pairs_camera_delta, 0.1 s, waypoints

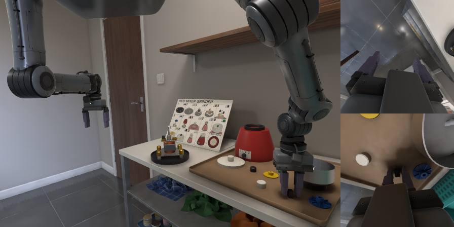R 371 237 614, 4 99 14, 97 -1 -25, 26. L -359 55 976, 5 99 14, 98 -2 -20, 94. Base. Camera 365, -5 -99 -14

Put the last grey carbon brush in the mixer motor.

R: position x=-1 y=-1 z=+0 grip=-18 | L: position x=+0 y=+0 z=+1 rotation rx=+0.0 ry=-0.3 rz=+0.0 | base forward=+0 left=+0 turn_left=+0.0
